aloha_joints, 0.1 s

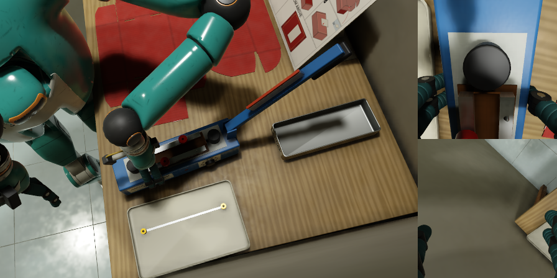R joints 121 41 -83 110 101 -107 -18, 392 -91 285, 20 -43 -88, -27 84 -48, 126, tips 0 -75 146, 12 74 147, -12 74 147. L joints 78 60 -77 125 -103 81 -115, 359 154 60, 1 0 -100, -95 30 -1, 78, tips 0 48 146, 12 -48 147, -12 -47 147. Torso joints 473. Base. Camera 643 172 829, -30 17 -94, 58 81 -5
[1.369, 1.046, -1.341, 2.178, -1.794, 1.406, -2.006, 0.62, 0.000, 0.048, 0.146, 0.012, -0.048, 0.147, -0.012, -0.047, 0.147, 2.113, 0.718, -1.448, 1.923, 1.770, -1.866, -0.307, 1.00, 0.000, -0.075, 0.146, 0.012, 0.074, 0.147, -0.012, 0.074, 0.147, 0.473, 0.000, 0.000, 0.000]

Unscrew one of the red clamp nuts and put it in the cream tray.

[1.363, 1.064, -1.347, 2.224, -1.798, 1.397, -2.083, 0.50, 0.000, 0.016, 0.140, 0.012, -0.016, 0.142, -0.012, -0.015, 0.142, 2.114, 0.719, -1.447, 1.927, 1.772, -1.866, -0.303, 1.00, 0.000, -0.075, 0.146, 0.012, 0.074, 0.147, -0.012, 0.074, 0.147, 0.473, 0.000, 0.000, 0.000]
